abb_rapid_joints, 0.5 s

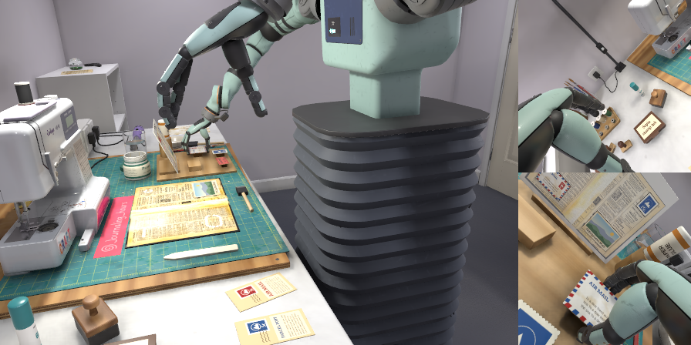R joints 19 81 -63 89 25 -14 75, 384 -498 24, 0 0 -100, 100 -4 0, 52, tips 13 7 105, 18 71 105, 3 71 106. L joints -11 101 13 124 92 -62 60, 402 390 330, 0 0 -100, -100 0 0, 81, tips 13 10 103, 18 -89 104, 3 -89 105. Torso joints 313. Base. Camera 446 818 416, -19 -92 -35, -97 22 -4
T_ROB_R: MoveAbsJ [19.4,81.1,-63.1,89.1,24.8,-14.5,75.4], vmax, fine, tool0;
T_ROB_R: g_MoveTo 51.8;
T_ROB_R: Set_thumb [12.8,6.7,104.6];
T_ROB_R: Set_index [17.6,70.8,105.4];
T_ROB_R: Set_middle [3.4,71.4,105.7];
T_ROB_L: MoveAbsJ [-11.2,101.5,13.4,124.4,91.7,-62.2,59.6], vmax, fine, tool0;
T_ROB_L: g_MoveTo 80.6;
T_ROB_L: Set_thumb [12.7,10.3,103.3];
T_ROB_L: Set_index [17.8,-89.0,104.3];
T_ROB_L: Set_middle [3.4,-89.5,105.3];
Set_torso [312.6];
Set_base [0.0,0.0,0.0];

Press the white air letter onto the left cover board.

T_ROB_R: MoveAbsJ [18.4,85.9,-60.8,97.9,26.7,-19.7,78.2], vmax, fine, tool0;
T_ROB_R: g_MoveTo 51.5;
T_ROB_R: Set_thumb [12.8,6.9,104.6];
T_ROB_R: Set_index [17.6,71.8,105.4];
T_ROB_R: Set_middle [3.3,71.2,105.6];
Set_base [0.2,0.2,0.0];
